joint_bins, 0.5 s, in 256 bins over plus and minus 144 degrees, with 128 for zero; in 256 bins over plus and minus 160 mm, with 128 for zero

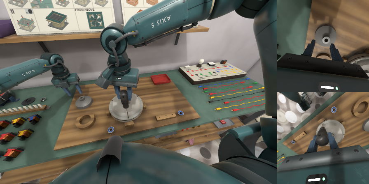R joints 129 15 -115 107 -55 69 98, 371 -19 241, 0 0 -100, 37 93 0, 33. L joints 87 37 -91 65 -91 86 -146, 584 273 120, 1 0 -100, 9 -100 0, 50. Torso joints 386. Base. Camera 109 -18 517, 70 -16 -70, -22 -98 0

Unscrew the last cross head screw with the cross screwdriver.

121 131 135 128 122 134 77 55 128 128 128 128 128 128 128 116 128 128 128 128
